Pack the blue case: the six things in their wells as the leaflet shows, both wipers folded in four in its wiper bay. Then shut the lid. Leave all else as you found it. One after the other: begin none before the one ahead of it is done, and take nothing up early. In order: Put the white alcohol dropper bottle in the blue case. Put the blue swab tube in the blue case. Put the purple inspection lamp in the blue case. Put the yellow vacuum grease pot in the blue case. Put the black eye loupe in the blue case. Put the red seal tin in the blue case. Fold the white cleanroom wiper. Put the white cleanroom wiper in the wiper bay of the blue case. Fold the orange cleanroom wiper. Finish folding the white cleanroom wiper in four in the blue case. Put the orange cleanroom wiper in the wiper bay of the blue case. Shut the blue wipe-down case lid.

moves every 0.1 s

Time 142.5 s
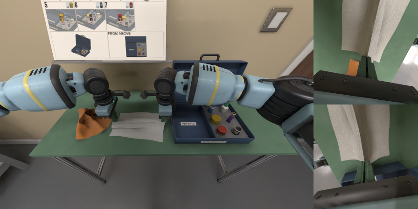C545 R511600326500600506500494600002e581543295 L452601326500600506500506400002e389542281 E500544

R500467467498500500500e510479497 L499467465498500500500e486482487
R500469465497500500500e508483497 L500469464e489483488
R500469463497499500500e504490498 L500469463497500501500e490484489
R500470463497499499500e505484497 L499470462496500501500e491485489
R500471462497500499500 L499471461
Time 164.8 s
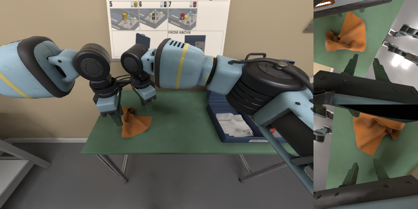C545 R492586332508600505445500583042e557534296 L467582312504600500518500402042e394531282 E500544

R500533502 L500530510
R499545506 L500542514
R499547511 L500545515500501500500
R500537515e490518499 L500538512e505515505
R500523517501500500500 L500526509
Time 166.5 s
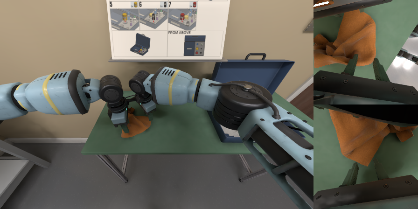C545 R492610340509599506445500583042e552547296 L467608320504600500517500401042e396543286 E500544

R503514501 L494528498
R502518501 L496527499
R501517500 L498520500
R501512500 L499511500
R501511500 L499510499498500501500
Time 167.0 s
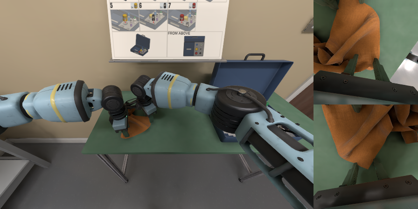C545 R493615341509599506445500583042e551551297 L466616320504600502517501401042e395548286 E500544

R501509500 L499508499
hold
L499507499
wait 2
R501508500499499499493 L499507499498500499493
R501507500
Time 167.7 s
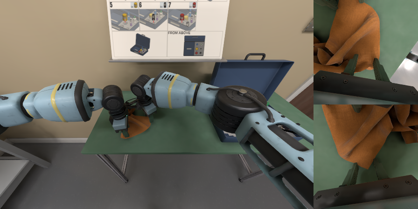C545 R493614341509599506444500583039e552551296 L466615320503600501517501401039e395548286 E500544

R501507500499500499493 L499507499498500500493
R501506500500500499493 L499506499498500500493
R501506500500500499493 L499506498498500500493
R501506500499500499493 L499506498499500500493
R501506500499500499493 L500506498499500500493
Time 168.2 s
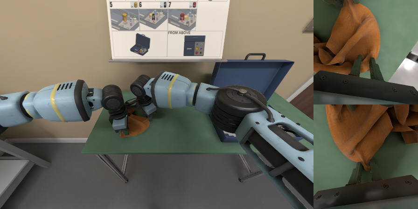C545 R493614340509599506444500583022e552550296 L465615320503600501516501401022e395548285 E500544

R501506499499500500493 L500506499498500500493
R501507499499500500493 L500506499498500500493
R501506500500500499494 L500506499499500499494
R501506500500500499495 L500506499499500499495
R501507500499500499497 L499506499499500500496
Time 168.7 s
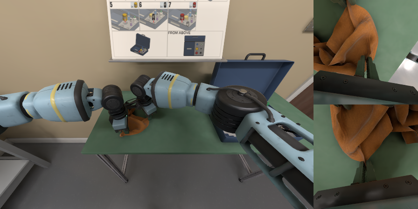C545 R493614340509599506444500583006e552551296 L466615320503600501517500401008e395548285 E500544

R501506500499500500497
L500506499499500500497
hold
R501507500500500499500
R500507500500500499497
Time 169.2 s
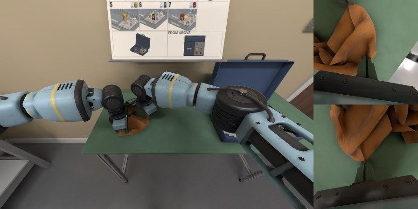C545 R493614340509599505444500583002e552551296 L465615320503600501517500401003e395548285 E500544

hold
L500506499499500500504
R501507500499500500504
hold
hold
R500507500500500499500
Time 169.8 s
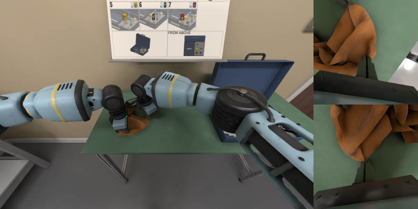C545 R493614340509599505444501583002e552551296 L465615320503600501517500401003e395548285 E500544

hold
hold
hold
R506498491499502501500 L500498496499501500500
R511489481498504502500 L500489492498503500500
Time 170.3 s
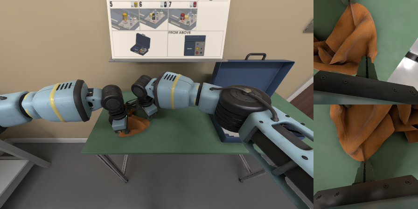C545 R495613337508600505446501584002e554550296 L466614318503600500515499401003e395548285 E500544

R514478476498506502500 L502478491499504501500
R515472472498507502500 L502472489500505502500
R515469471499509503500 L502469489500505502500
R515467472498511503500e529481499 L503467491499506501500
R513465474498513502500 L504466492499507500500e500481499
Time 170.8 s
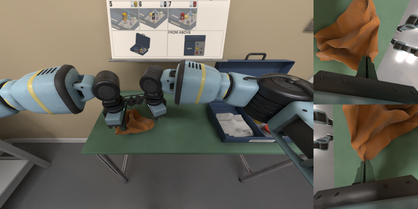C545 R502597322503600502461500592002e572542297 L467598313500600499505499400003e395540284 E500544

R512464476498514501500 L504465491500508500500e501481499
R511463477498515501500 L504464492500508500500e502481499
R511463476499515502500e509487498 L504464492500508500500e503482499
R511463477499513501500e517481495 L505464491500506501500e504481499
R512465477499511500500 L505465487499503501500e504483499
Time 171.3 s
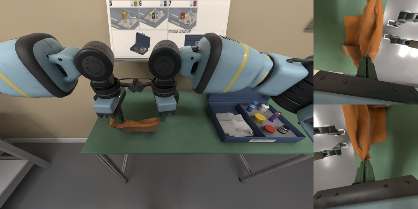C545 R508577309501600500486500599002e582532294 L469578308500600499492499400003e396530284 E500544

R510461478500509500500 L507462484500500501500e507479499
R510463478499507499500 L507464481500498501500e507479498
R510463479499506498500 L507464481500496502500e507477497
R509465480499505498500 L506465480499496502500e509477497
R507472484500503499500 L505472484499497501500
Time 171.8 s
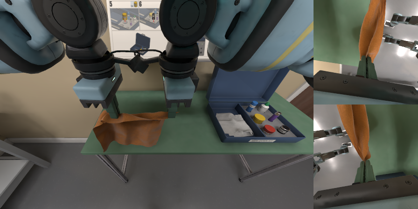C545 R514557298503600500499500600002e586520290 L473558297497600499497499400003e399518282 E500544

R505481489500502499500e503483493 L503481489500497501500
R502491495 L501491495
hold
hold
hold
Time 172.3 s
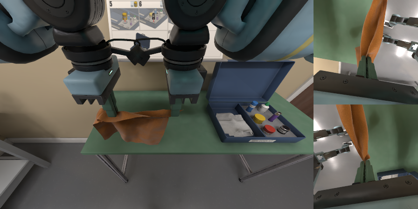C545 R514553295503600499500501600002e587515288 L473554295497600499499499400003e401515282 E500544

R500500500
hold
hold
hold
hold
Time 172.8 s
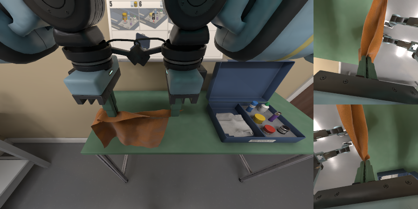C545 R514553295503600500500500600002e587515288 L473554295497600499499499400003e401515282 E500544

hold
R500500500500501500500
hold
hold
hold
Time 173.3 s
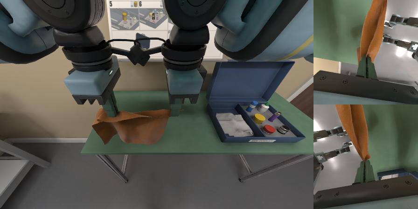C545 R514553295503600500501500600002e587515288 L473554295497600499499499400003e401515282 E500544

hold
hold
hold
hold
hold
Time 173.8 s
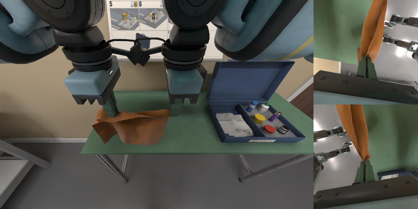C545 R514553296503600500501500600002e587515288 L473554295497600499499499400003e401515282 E500544

hold
hold
hold
hold
hold
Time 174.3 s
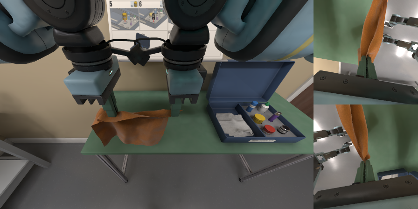C545 R514553296503600500501500600002e587515288 L473554295497600499499499400003e401515282 E500544

hold
hold
hold
hold
hold
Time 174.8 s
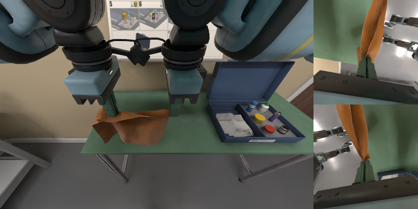C545 R514553296503600500501500600002e587515288 L473554295497600499499499400003e401515282 E500544

hold
hold
hold
hold
hold
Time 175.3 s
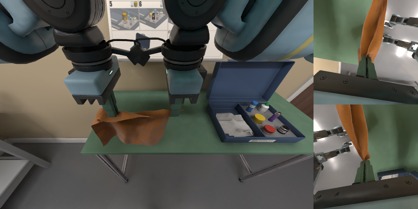C545 R514553296503600500501500600002e587515288 L473554295497600499499499400003e401515282 E500544

hold
hold
hold
hold
hold
hold
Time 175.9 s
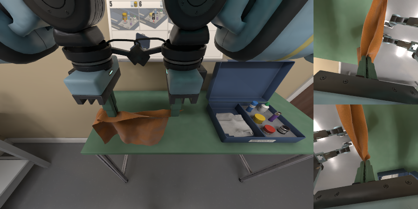C545 R514553296503600500501500600002e587515288 L473554295497600499499499400003e401515282 E500544

hold
hold
hold
hold
hold
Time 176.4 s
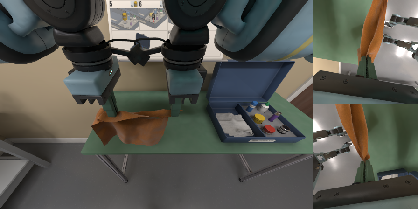C545 R514553296503600500501500600002e587515288 L473554295497600499499499400003e401515282 E500544

R505511493500500501500 L504511493500500499500
R510523485500500502500 L509524486500500498500
R515532482500500502500 L512532483
R517537483500501502500e522518497 L514536483501500498500
R517540488e521520497 L516541488
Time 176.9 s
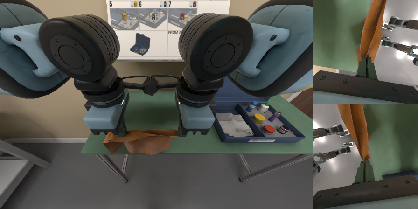C545 R521569288500600500501500600002e596522288 L479570288500600500499500400003e402520284 E500544

R517542493e521523497 L516543494
R518543500e521524496 L517542500
R517541506 L517541506
R515537516500500500500 L515537516e516518510
R513532526 L513532527
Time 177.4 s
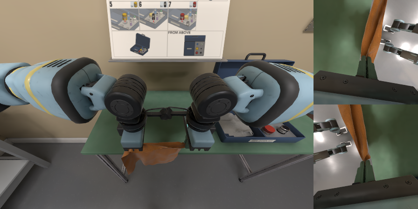C545 R530591292500600499501501600002e606535286 L488592292500600500499500400003e410531291 E500544

R510526536502500500500 L510525536502500499500
R507520543505500500500 L508520542505500499500
R504514546509500500500e499505501 L504514546508500500500e507504503
R502511548512500500500e497501502 L502510548511500500500
R500508549513500500500 L501508550513500500500
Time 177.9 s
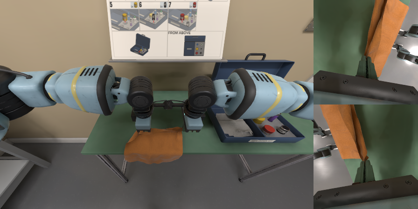C545 R533601316500599513501487599002e607541286 L491602316500599513499513401003e416536294 E500544

R499507549514500500500 L500507550514500500500
R500507550515500500500 L500507550515499499500
R500507550515500501500 L500507550515500499500e507502502
R499508550515500501500 L500508550515500500500
R499510549515500500500e488506506 L501509550515500500500
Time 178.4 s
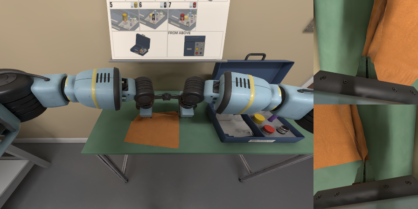C545 R534605341500593536501464593002e602545288 L491606341500593536499536407003e420539295 E500544

R499512549515500500500e488506506 L500512549515500500500
R499512546514500501500 L500512546515500499500
R499510536512500500500 L500510536512500499500
R498506525509500500500 L500507526509500500500
R498503513505500501500 L500503514
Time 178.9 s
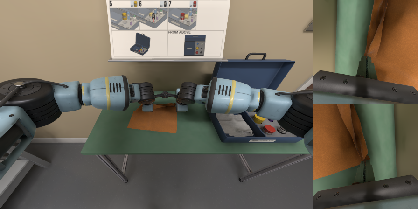C545 R534610363500583556501444583002e597550290 L492612363501582557499557418003e425545296 E500544

R499501504
hold
hold
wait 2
R500500500500500500514 L500500500500500500514
hold
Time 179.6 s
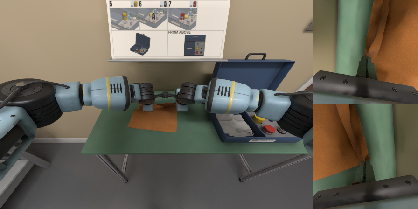C545 R533611363500582557501443582010e596550291 L492612363501582557499557418008e426546296 E500544

hold
hold
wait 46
R500495494 L500495494
R500486483 L499486484e493487499
R498483473497501499514 L495483475497500501514
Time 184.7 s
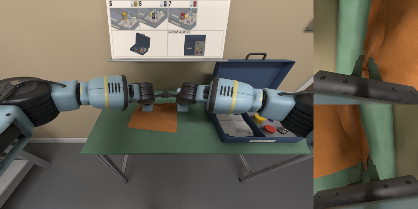C545 R533608360500582557501443582016e598549290 L492609360501582557499557418017e424543296 E500544

R494489466491503498500 L488489469491501502500
R490496464485504498500 L482497469486502503500
R488501465482504498500e488493505 L479500471483502504500
R488503465482504498500e485494506 L479502471482502504500
R489503465482504498500 L479502471482503504500
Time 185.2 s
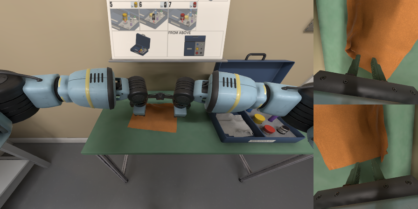C545 R528606341506594534505466594030e595545291 L482607344497594535494535406031e415539293 E500544

R489502465482504498500 L479502472482503504500
R488501465481504498500 L478501472482502504500
R489501468483504498500 L480501474484502504500e492497497
R490501473486503498500 L483501478486502503500
R494500482491502499500 L489500485491501502500
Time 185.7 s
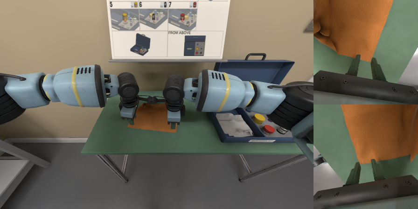C545 R522607323511599503512496599030e588546294 L471607329491599505488504401031e409538291 E500544

R497500492 L495500494496500501500
hold
hold
hold
R503506500500500501500 L498506500
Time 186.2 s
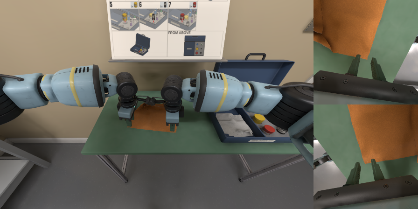C545 R522607321511599499513499599030e587547294 L470607328490599502488500401031e408538291 E500544

R507515501500500502500 L493515501500500498500
R508520502501500503500 L492521502501500497500
R505520501 L495521501
R503516500 L498516500
R501509500 L499509500
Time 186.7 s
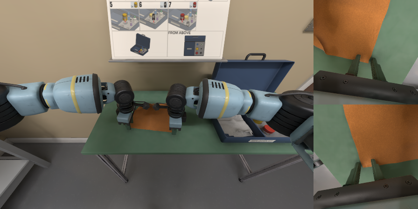C545 R524615322507600501512498599030e591552293 L467616329493600503488502401030e405543290 E500544

R501507502 L499509502
R501506505 L499507505
R501505508499500500493 L500506507499500501493
R502505508 L500505508
R501505506499500499493 L500505505
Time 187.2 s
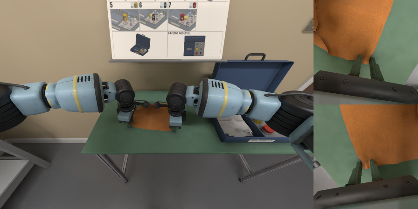C545 R525615324507600501512498599022e591552293 L468616331493600504488503401023e406544291 E500544

R501505502499500499493 L499505502499500500493
R501504501
R501504500499500500494 L499505500499499501494
hold
R500504499499500499497 L499505499499500500497
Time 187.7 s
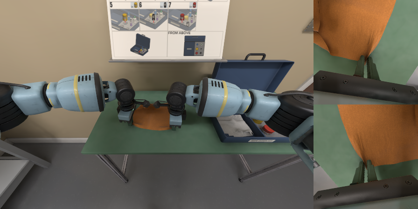C545 R525615325507600501512498599009e591552293 L468616332493600504488503401009e407544291 E500544

hold
R500505499499500500497 L499504499498500501497
hold
R501504500 L500505499
L499505499500500500504
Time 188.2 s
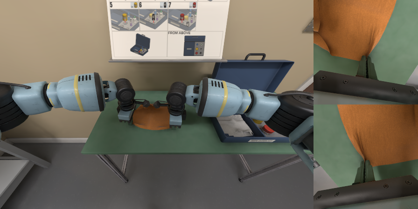C545 R525615325507600501512498599002e591552293 L468616332493600503488502401002e407544291 E500544

hold
R500504500500500499504
hold
hold
hold
hold
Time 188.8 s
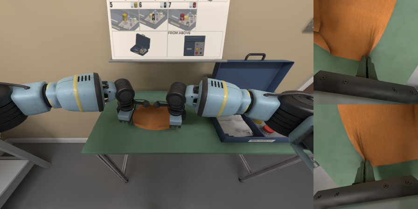C545 R525615325507600501512498599002e590552293 L468616332494600503488503401002e406544291 E500544

R498491500499499499500 L498492498498500501500
R496477500498498499500 L497478496498499502500
R494464499499498499500 L496464496499498501500
R493458497499498499500 L495459493498498501500
R492457495499498500500 L494457491498498501500e494476495
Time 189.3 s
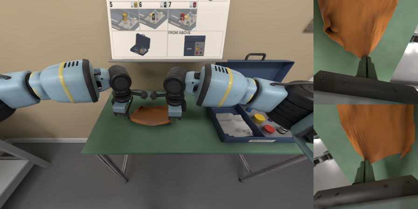C545 R522599324508600499509500600002e588546294 L466600329491600500491499400002e404538290 E500544

R492457493499498500500 L493458488
R492459489499498500500e496478500 L492459485499499500500
R491460486499498501500e497477499 L491460483499498499500
R491461485500498501500e496479499 L491461482500498499500
R492461486500498501500e495479498 L491461482500498499500e493492494
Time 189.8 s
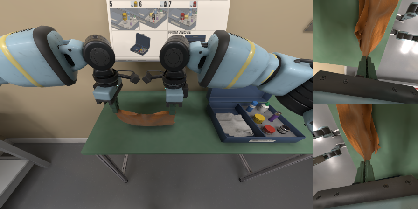C545 R517576317507600499505501600002e586533293 L461577320493600500494499400002e397526284 E500544

R492462485500498501500e495473496 L491462482e488481487
R492462486e495468494 L491463482499498499500
R492461485500499501500e494469493 L491461481500498499500
R492461485499498501500e494465490 L491461481500498499500
R492463486499498501500e494469490 L491462482
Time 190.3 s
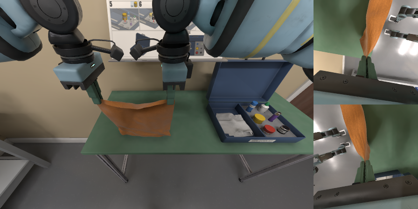C545 R513554308505600499502501600002e583516290 L456555310495600499498499400002e391516276 E500544

R492466487500498501500 L492466484499499499500
R495474491 L495475488
R497484494500499501500 L497484493
R498493497 L498493497500499500500
hold
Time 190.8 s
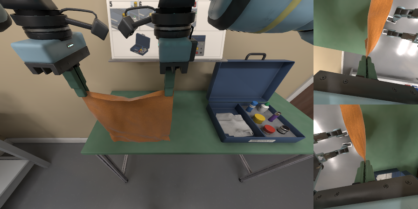C545 R510544304504600499500501600002e581509287 L454545305496600499499499400002e389512272 E500544

L500500500
hold
hold
hold
hold
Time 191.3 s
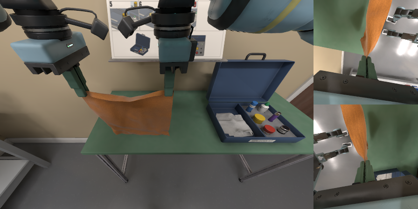C545 R510544304504600499500501600002e581509287 L454545305496600499499499400002e389512272 E500544

hold
hold
hold
hold
hold
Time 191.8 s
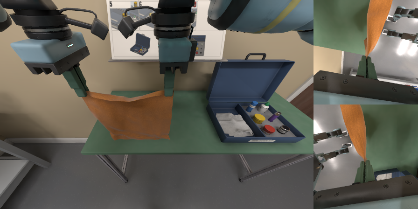C545 R510544305504600499500501600002e581509287 L454545305496600499499499400002e389512272 E500544

B500498500
B500494500
B500489500
B500484500
B500480500
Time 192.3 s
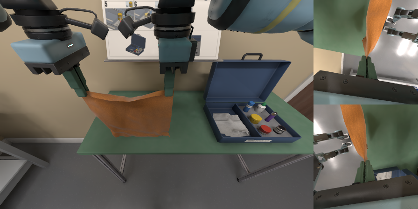C545 R510544305504600499500501600002e580509287 L454545305496600499499499400002e388512272 E500544

B499475500
B499471500
B500469500
B500466500
B499465500
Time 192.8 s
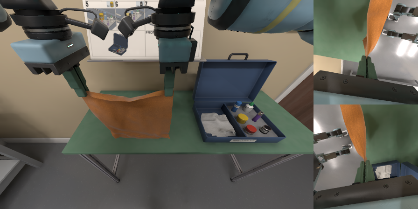C545 R510544304504600499500501600002e579509287 L454545305496600499499499400002e387512272 E500544

B499464500
B500465500
B500466500
B499467500
B499470500
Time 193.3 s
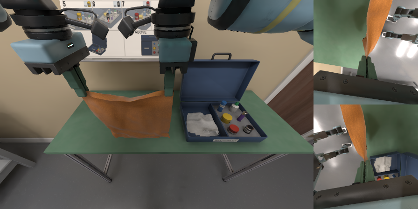C545 R510544305504600499500501600002e579509287 L454545305496600499499499400002e387512272 E500544

B500473500
B500477499
B500482500
B500487500
L499500500 B500492500
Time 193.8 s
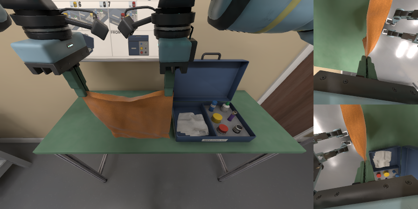C545 R510544305503600499500501600002e580509287 L454545305496600499499499400002e389512272 E500544

B500496500
hold
hold
hold
hold
hold
